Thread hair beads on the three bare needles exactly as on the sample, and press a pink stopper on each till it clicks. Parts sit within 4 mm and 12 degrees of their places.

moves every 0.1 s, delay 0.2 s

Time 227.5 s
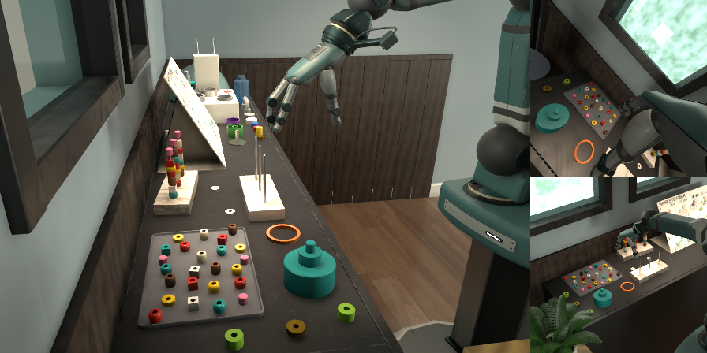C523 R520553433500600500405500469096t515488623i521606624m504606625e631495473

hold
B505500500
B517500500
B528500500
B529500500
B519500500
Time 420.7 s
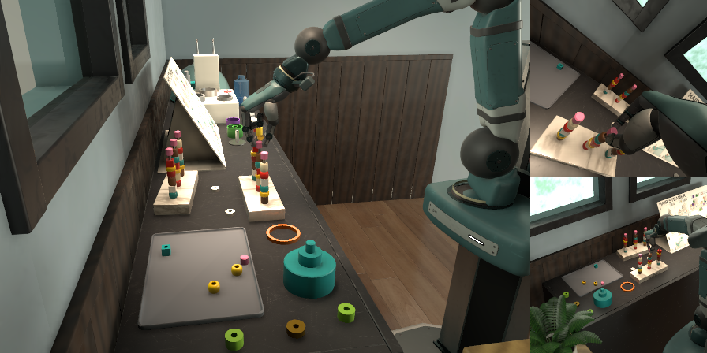C523 R498577479501600500400501510003t516534624i517558625m507545563e610496472

Rt500496500i500504500
Ri500504500
hold
Ri500503500m500499504
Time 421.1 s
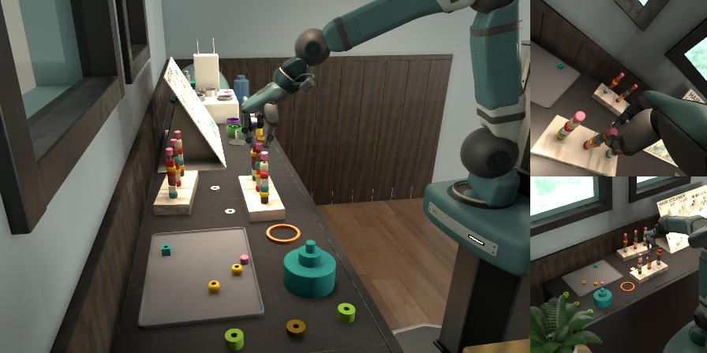C523 R498577479500600500400501510008t516530624i516562626m507545563e610496472

R500493499500499500500i499502500m500499506
R500483496t499499500m500500506
R499481485500497499500m500500503
R497487467500493498500m500500502
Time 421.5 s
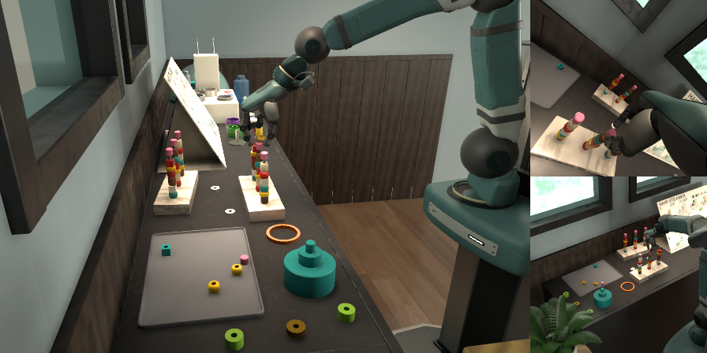C523 R498575478501600500400501509011t516529624i516565626m507544567e610496472

R494495454500490497500m500500502
R494499449500489496500m500500502
R495501447500488496500m500500502
R495502446500489496500m500500502
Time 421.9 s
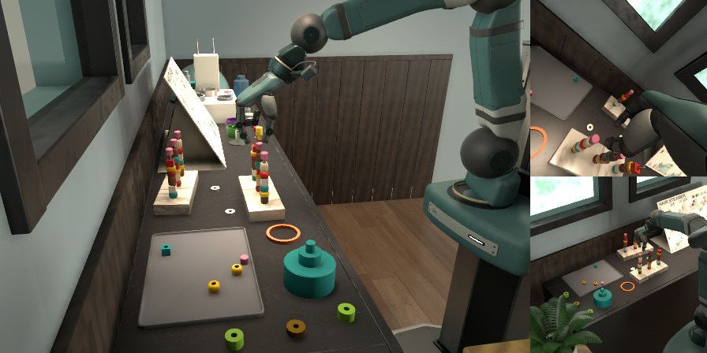C523 R496570464504600500400504497011t515529624i516565626m507544570e610496471

R495504446500489496500m500500502
R495508446500490497500m500500502
R495516449500491497500
R496525454500491497500m499500501
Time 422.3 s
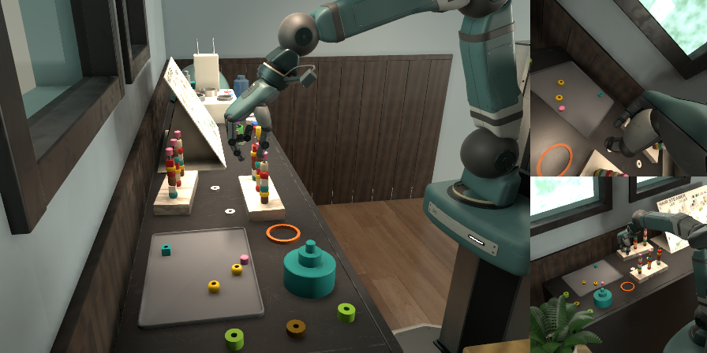C523 R494572441510599502402510480011t515528624i516565626m507544573e602498467

R497533459501492497500
R498539465500494498500m500500501
R498540471500496499500
R498539477500496499500
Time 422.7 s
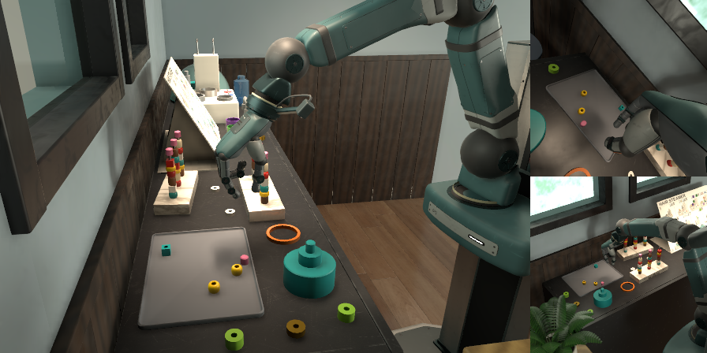C523 R492584423514599505406515468011t515528624i516565626m506544574e592502460

R499534483
R500527490500499500500
R500517496500499500500
R500508499
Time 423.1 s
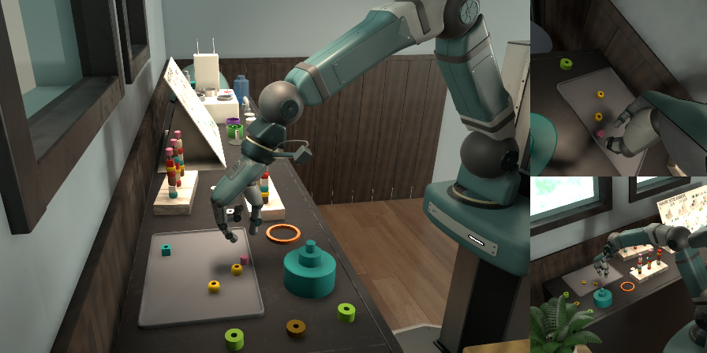C523 R491600414516599506408517464011t515528624i516565626m506544574e584507455

hold
hold
hold
R500505499
R501510499
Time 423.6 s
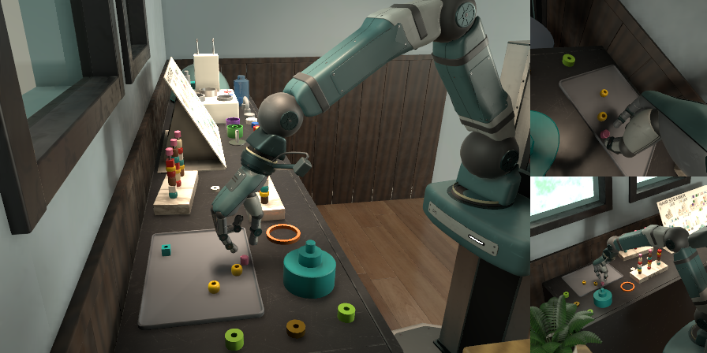C523 R491603414516599506408517463011t515528624i516565626m506544574e582508454

R500511499
R500509499
R500509500
R500508500
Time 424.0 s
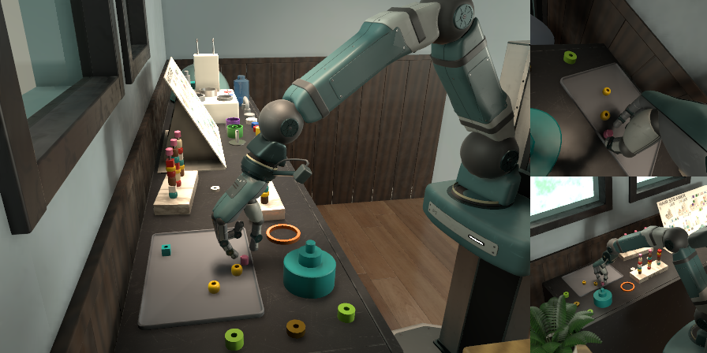C523 R492606413516599506408517463011t515528624i516565626m506544574e581509453

R500505500
hold
hold
Rt500505500i500495500
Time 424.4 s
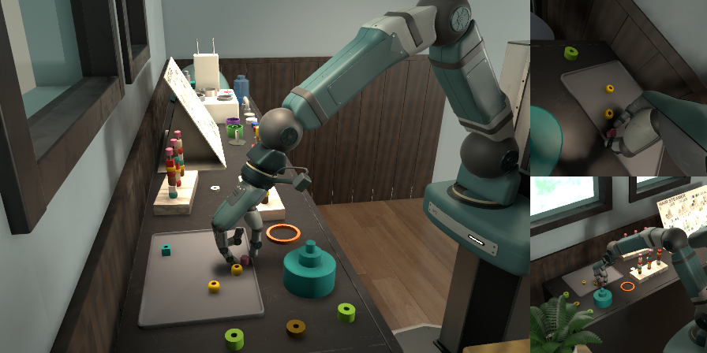C523 R491609413516599506408517463011t515528624i516565626m506544574e580510453

hold
Ri500494500
Rt500504500i501494500
Rt500500499i500498499
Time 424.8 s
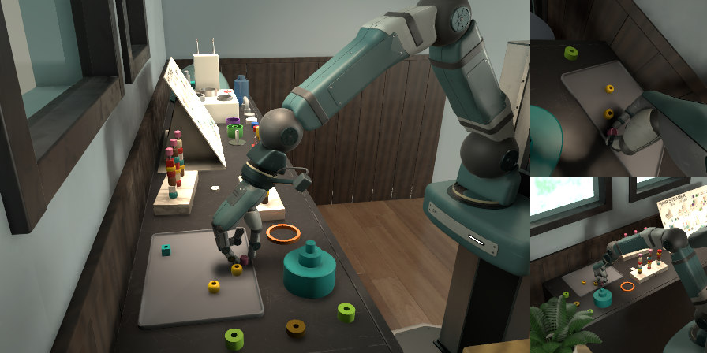C523 R492609413516599506408517463006t515532624i515562626m506544574e580510453

Rt500504499i501494498m500500499
Rt501508498i502491497m500500497
Rt501511497i502490497
R500498500m500500497
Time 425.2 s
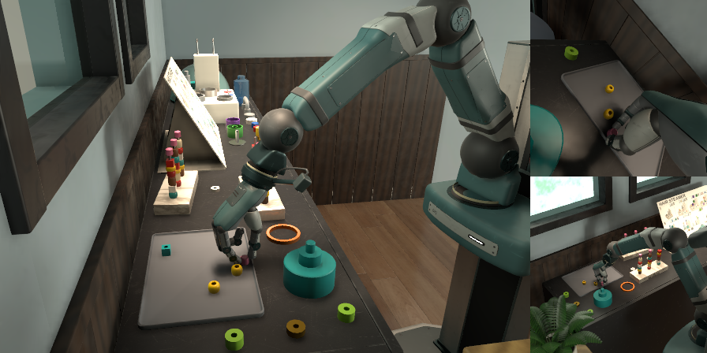C523 R492610413516599506408517463004t515533624i516559625m506544574e580510453

R500490501t501511497i501490497m500500497
R500481503m500500497
R500473511500502501500m500500497
R500468520499504501500
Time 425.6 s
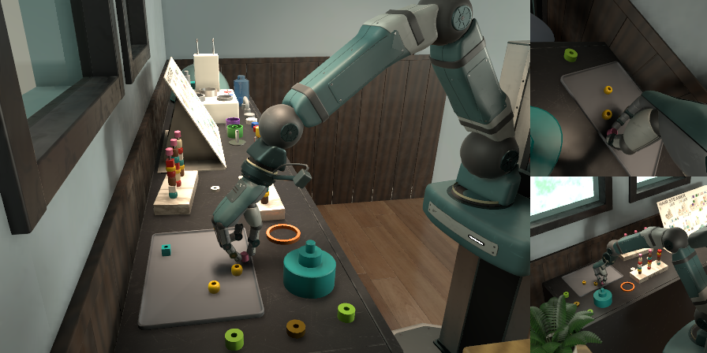C523 R492607413516599506408517463003t515534624i516559626m507544570e581509453

R501467529500506500500m500500497
R502467535500507500500
R502467538500507501500m500500497
R501466539500507501500
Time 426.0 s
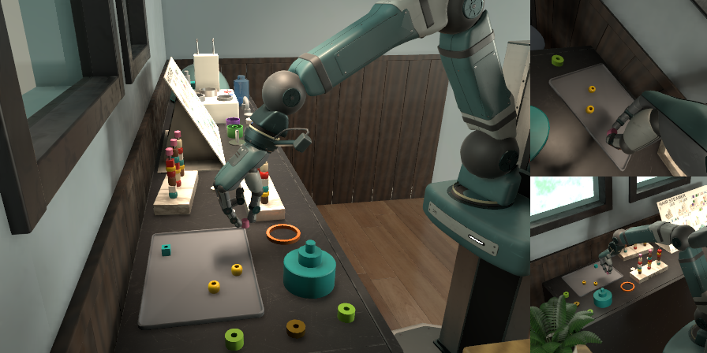C523 R492593423515599505406516470003t515534624i516559626m507544567e587505458

R501466539500507501500m500501498
R501467540500508501500
R501469542500508501500
R501473543500508501500
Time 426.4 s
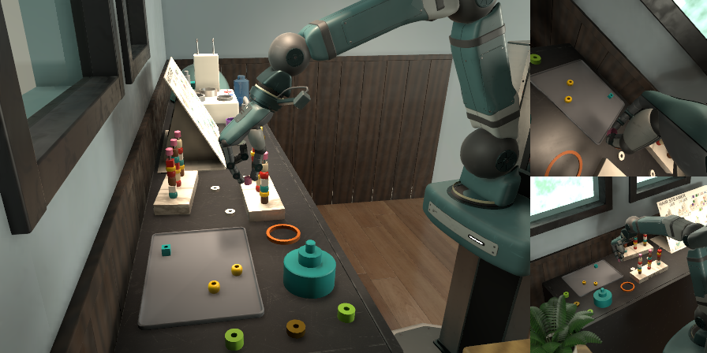C523 R493578439513599502403514480003t515534624i516559626m507545564e596500464

R501479546500509500500
R501484550500510500500
R501491552500511501500
R502496553500511502500
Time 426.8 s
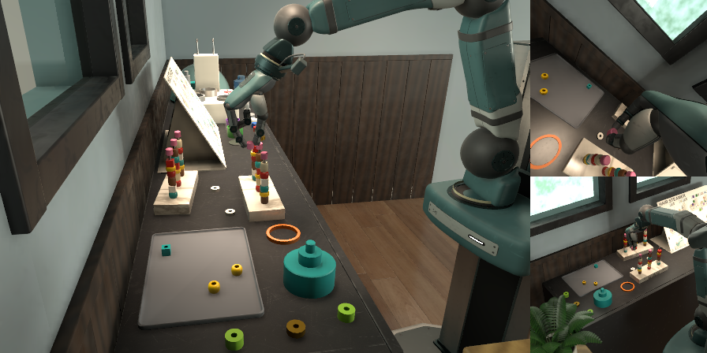C523 R493567458513599500401513494003t515534624i516559626m507545564e602498469

R502499553501511501500
R502501552501510501500
R502505547501509501500
R502510540501508501500
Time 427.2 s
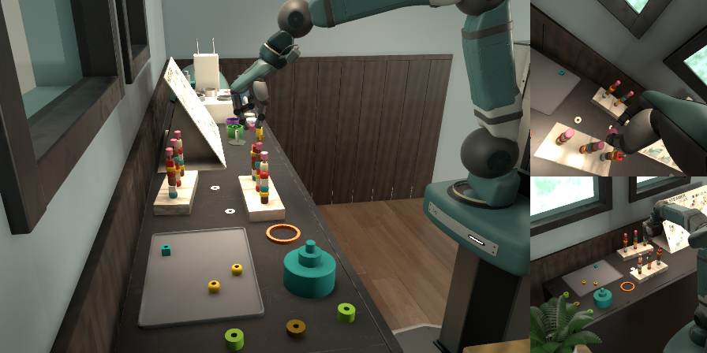C523 R494566480511599498401511511003t515534624i516559626m507545564e605497472

R502515527500505501500
R501516514
R501510505500501500500
R500503502
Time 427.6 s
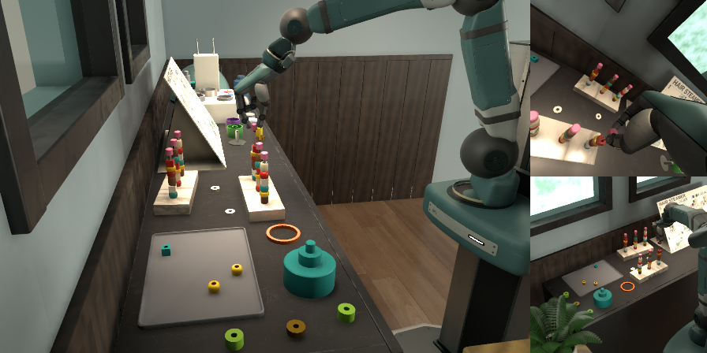C523 R495571494509600498403509520003t515534624i516559626m507545564e604497475

hold
R500500501
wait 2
R501502500
R501504500
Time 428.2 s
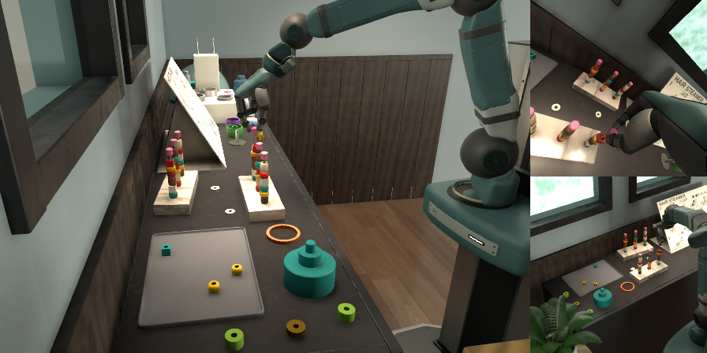C523 R495572494509600498403509521003t515534624i516559626m507545564e603498475

R500506500
R500507500
R500507500
R500506500t501507498i501492497m500500499
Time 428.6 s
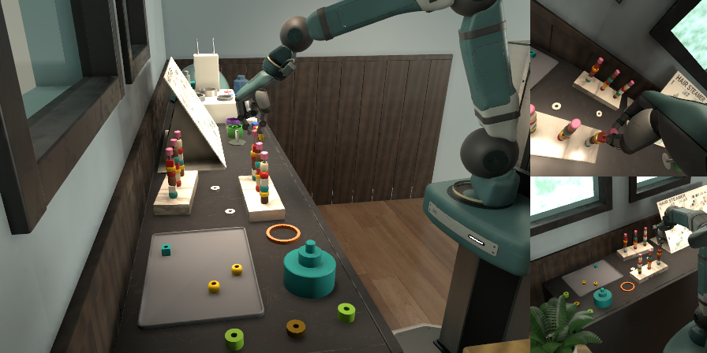C523 R495574494509600498403509521003t515534624i516559626m507545564e603498475

R500504500t500502499i500497499m500500499
Rt500499500i500501500m500500501
Rt500497500i500504500m500500501
Rt500497500i500504500
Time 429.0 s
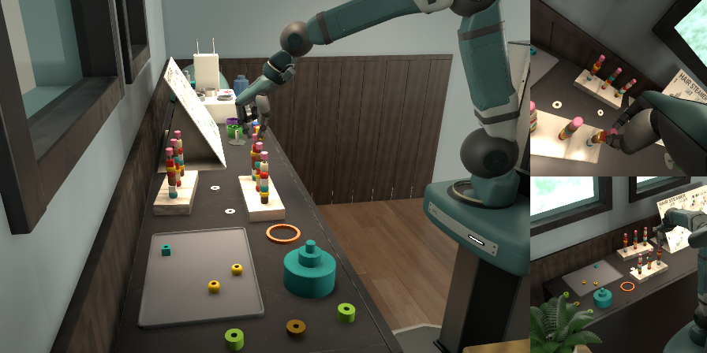C523 R495577494509600498403509521005t515533624i516559626m507545563e602498475

hold
Rt500499500i499503500m500500502
Ri500501500m500499505
Rm500500504
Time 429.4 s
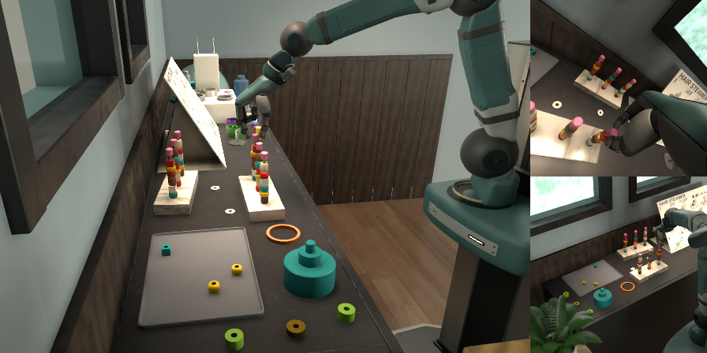C523 R495577494509600498403509521010t515530624i516563626m507545564e602498475

Rm500499506
Rm499499505
hold
Ri499500500m500500502
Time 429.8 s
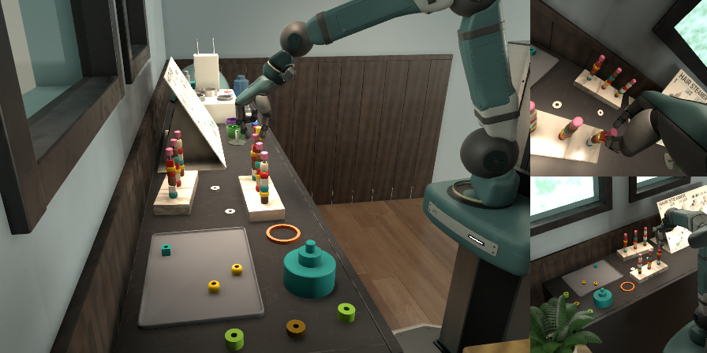C523 R495577494509600498403509521010t515530624i516564626m507544570e602498475

R500499500500500501500t500494500i499506500m500500502
R501496500501500504500t500482500i500517500
R502493500502500507500t500484500
R502491500502500508500t500489500
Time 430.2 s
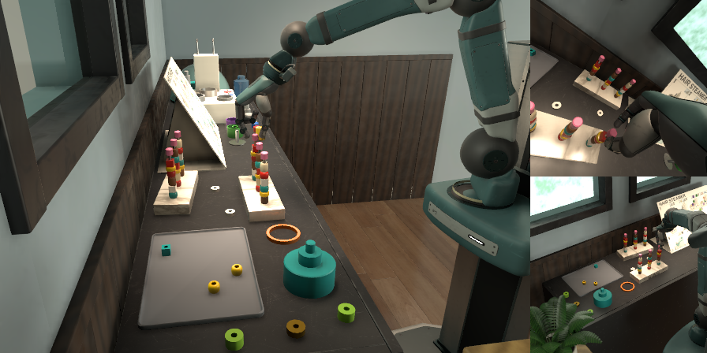C523 R495576494508600498403508521014t515526624i515568626m506543574e603498475

R502491500501501508500
R503491501499504509500
R504491501497506510500
R504492501496507510500
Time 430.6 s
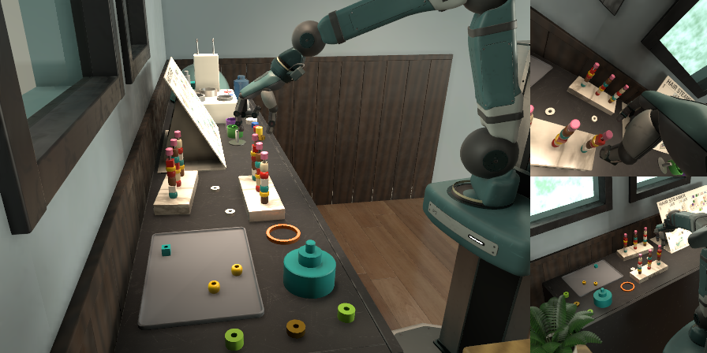C523 R495572495495600500403496522035t515512624i516581626m506543574e609496474

R503493502496507510500
R502495501
hold
R500500500500500500500
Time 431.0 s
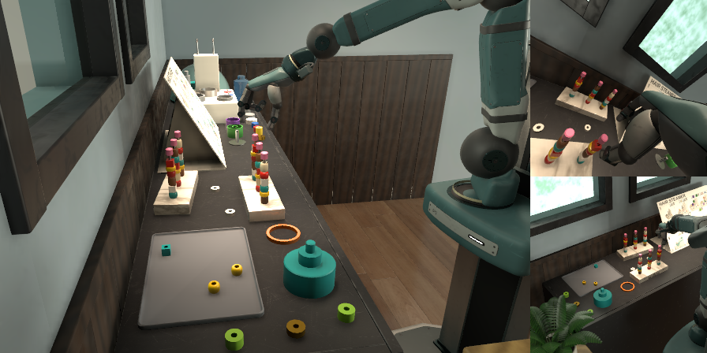C523 R496569495481598496407483533036t515512624i516581626m506543574e616495473

hold
hold
Rt516509501i500510499m500500506
Rt541528494i503530494m499511531
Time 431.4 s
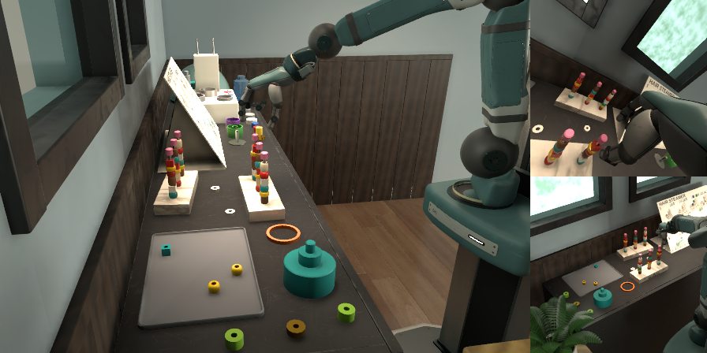C523 R496569495480598496407483533036t515512624i516581626m506543574e617495472

Rt552551478i507545484m497553550
Rt536566461i508542479m498597528
Rt496568454i508531479m500596493
Rt484544469i505516487
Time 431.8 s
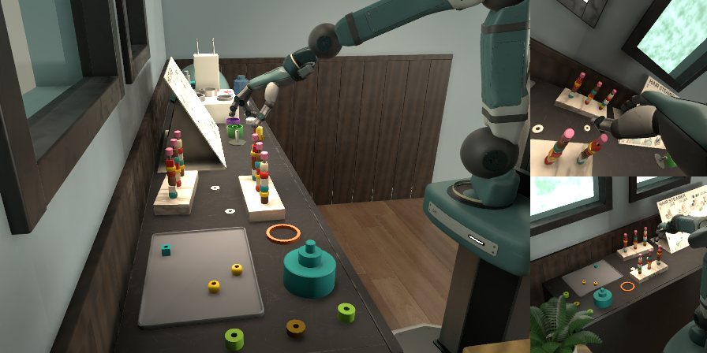C523 R496569495481598496407483533033t566548613i520619616m504574622e616495472

Rt489517487i502505496m501511492
Rt497500501i497489510m500492506
Rt498485510i491461525m499456520
Rt489471513i491430526m500414501
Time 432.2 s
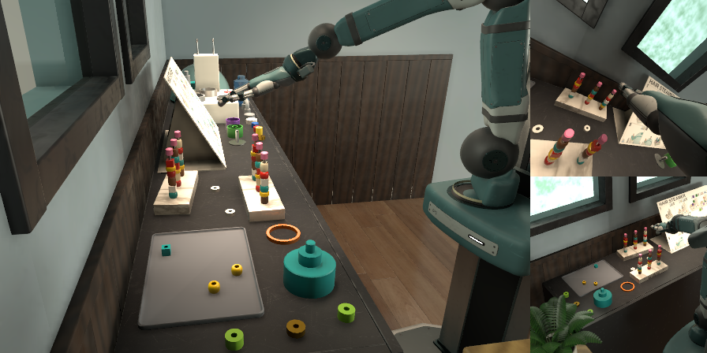C523 R496569495481598496407483533028t559602575i526640601m505647608e616495472

Rt477460507i496426513m502411464
Rt470458495i500446500m502445454
Ri501474496
Rt487485495i500492498m501497490
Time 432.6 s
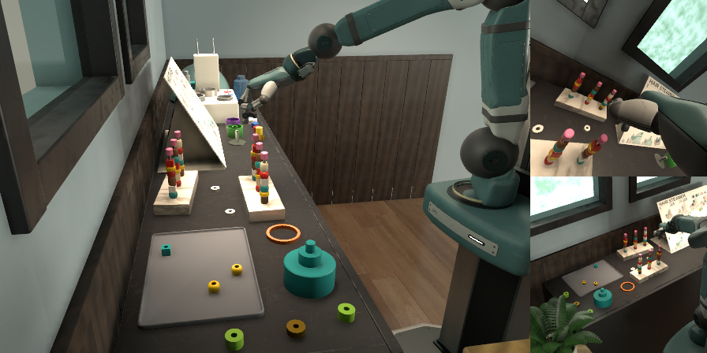C523 R496569495481598496407483533000t541569588i517565628m505550597e616495472

Rt494495498i500495499m500499494
Rt498498499i500497499m500500495
R500504500t498498499
R500508501t498498499i500498500
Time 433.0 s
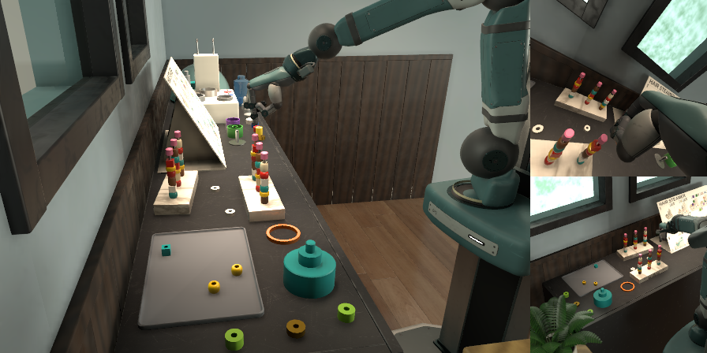C523 R496569495480598496407483533000t523546582i517549625m506543577e616495472

R500509501i500499500m500500499
R501509500
R501509500
R500509500i500501500
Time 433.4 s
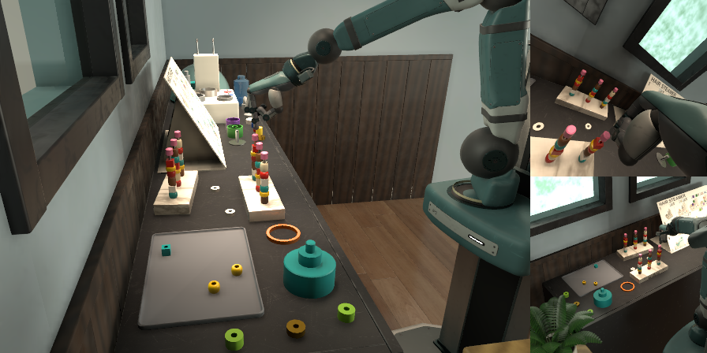C523 R496572495481598496407483533000t521544580i517547624m506544574e616495473

R500509500
R501509500i500499500
R502513500i500500501
R502516500
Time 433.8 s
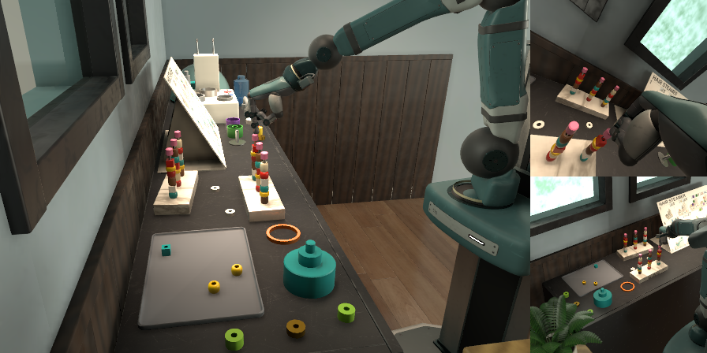C523 R497574495480598496407482533000t521544580i517547624m506544574e615495473

R501516500i500502501
hold
hold
R500504500i499502501
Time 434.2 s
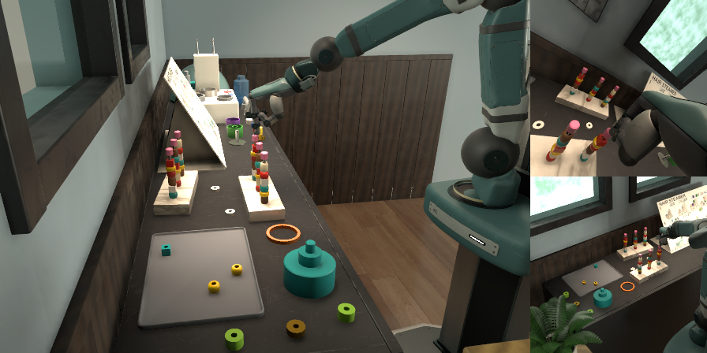C523 R497575495478598496408481533000t521544580i518547624m506544574e615495473

R499493499
R499485494500499499500
R503482486500497500500i500501500
R505488475500495500500i500501500
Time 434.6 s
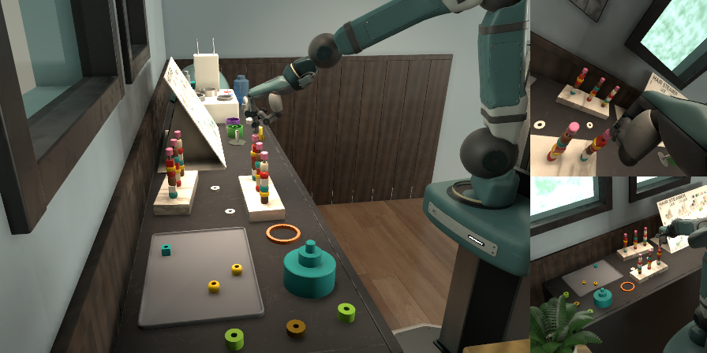C523 R496573495480598496407483533000t521544580i517547624m506544574e615495473

R505497468500493500500
R505503470500493500500i500502501
R504507478500495500500i500502501
R501509488
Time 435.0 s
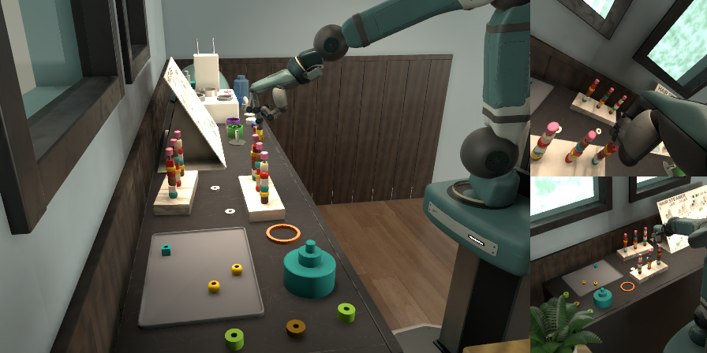C523 R499569484480598495405482525000t521544580i518546624m506544574e620495471

R500510495
R500509498
R500509499
R500509500
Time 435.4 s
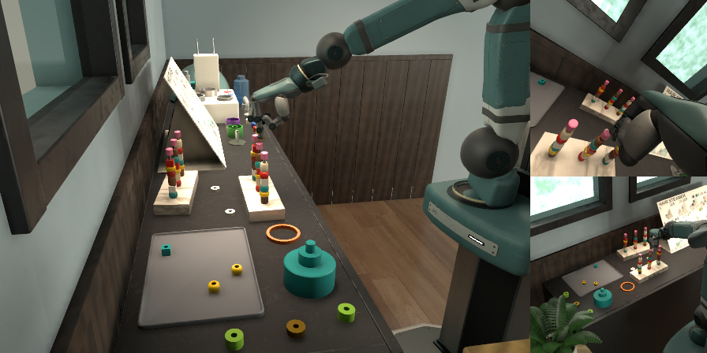C523 R499573479481598494404482522000t521544580i518547624m506544574e620495471

R501509500
R501513500i499501500
R501515500
R501515500
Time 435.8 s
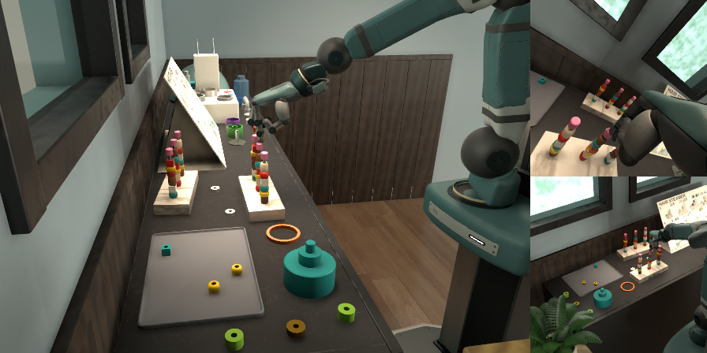C523 R499575479479598494404481522000t521544580i518547624m506544574e619495471

Ri500501500
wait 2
R500503501
R500492499
R500484494500498499500
